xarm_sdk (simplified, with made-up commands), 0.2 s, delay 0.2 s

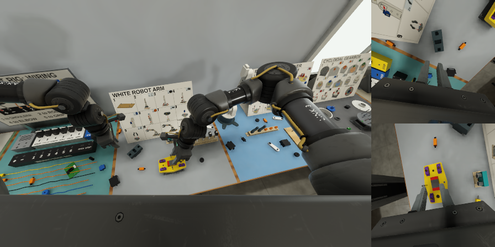R 319 53 921, -19 38 -91, 97 24 -10, 31. L 378 326 947, 0 0 -100, -89 -46 0, 19. Base. Head 0 55. Camera 122 1 1475, 57 0 -82, 0 -100 0
right.set_servo_cartesian([318.7, 52.9, 921.2, -173.8, -24.2, 101.6])
right.set_gripper_position(243)
left.set_servo_cartesian([378.2, 325.6, 946.8, -179.9, -0.2, -62.4])
left.set_gripper_position(149)
base.move(0.0, 0.0, 0.0)
head.move(0.1, 54.9)

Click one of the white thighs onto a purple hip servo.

right.set_servo_cartesian([323.9, 32.1, 920.7, -172.9, -22.8, 98.7])
right.set_gripper_position(204)
left.set_servo_cartesian([378.3, 325.5, 946.9, -179.9, -0.2, -62.4])
base.move(-0.1, 0.0, 0.0)
